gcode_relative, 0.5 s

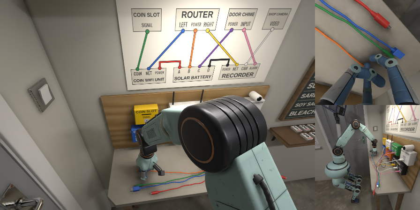R 452 201 777, 0 6 -100, -11 99 6, 21, tips 0 28 99, 12 7 147, -13 7 147. Base. Head -8 34. Camera 69 198 1428, 82 -11 -56, -13 -99 0

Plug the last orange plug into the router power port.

G91 G1 X0.4 Y3.4 Z0.4 A0.0 B0.0 C0.0 S21.1
M100 (thumb) 0.0 0.7 1.5
M100 (middle) 3.6 0.3 -0.1
